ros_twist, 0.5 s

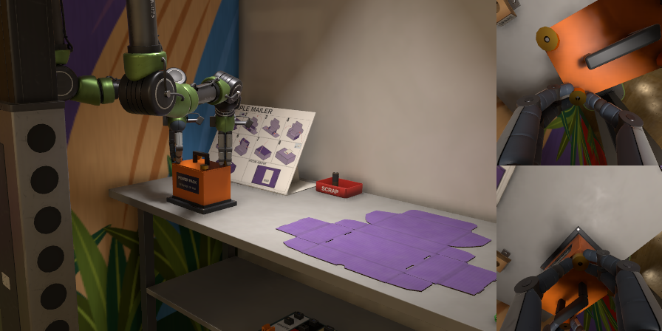R 465 -63 945, -2 -1 -100, -65 -76 2, 13, tips 0 -16 144, 12 14 146, -12 14 145. L 380 62 944, 1 1 -100, -50 -87 -1, 15, tips 0 16 145, 12 -17 146, -12 -15 146. Base. Camera -584 -1236 1285, 68 70 -22, 72 -70 1

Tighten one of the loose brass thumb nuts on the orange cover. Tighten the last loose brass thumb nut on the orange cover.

right_twist: {linear: {x: -0.001, y: 0.001, z: 0.001}, angular: {x: 0.00, y: 0.00, z: 0.55}}
right_gripper: {position: 0.022}
right_thumb: {thumb_x: 0.000, thumb_y: -0.038, thumb_z: 0.012}
right_index: {index_x: 0.000, index_y: 0.032, index_z: 0.010}
right_middle: {middle_x: 0.000, middle_y: 0.030, middle_z: 0.008}
left_twist: {linear: {x: -0.001, y: -0.001, z: 0.000}, angular: {x: 0.00, y: -0.01, z: 0.55}}
left_gripper: {position: 0.023}
left_thumb: {thumb_x: 0.000, thumb_y: 0.020, thumb_z: 0.004}
left_index: {index_x: 0.000, index_y: -0.021, index_z: 0.005}
left_middle: {middle_x: 0.000, middle_y: -0.018, middle_z: 0.003}
cmd_vel: {linear: {x: 0.000, y: 0.000}, angular: {z: 0.000}}
